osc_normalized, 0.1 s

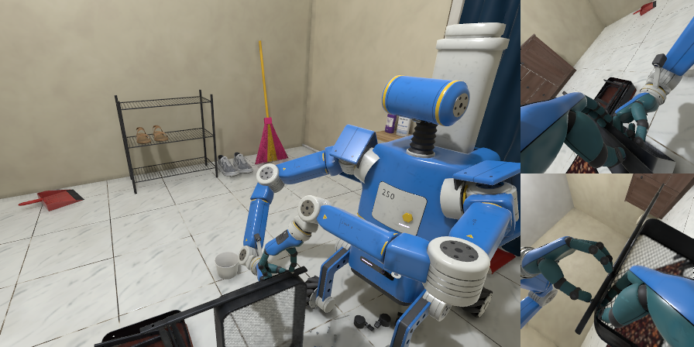R 486 -92 347, -47 84 25, 87 49 0, 0, tips 14 36 124, 16 57 126, 6 45 65. L 513 -107 384, -8 4 -100, -86 50 9, 50, tips 15 -14 124, 22 -79 125, 4 -80 125. Base. Camera 956 411 983, -54 -74 -40, -81 59 0

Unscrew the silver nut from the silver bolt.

[0.000, 0.000, 0.000, 0.000, 0.000, 0.000, 0.89, 0.000, 0.000, 0.000, 0.000, 0.000, 0.000, 0.000, 0.000, 0.000, 0.000, 0.000, 0.000, 0.000, 0.000, 0.000, 0.27, 0.000, 0.000, 0.000, 0.000, 0.000, 0.000, 0.000, 0.000, 0.000, 0.000, 0.000, 0.000]
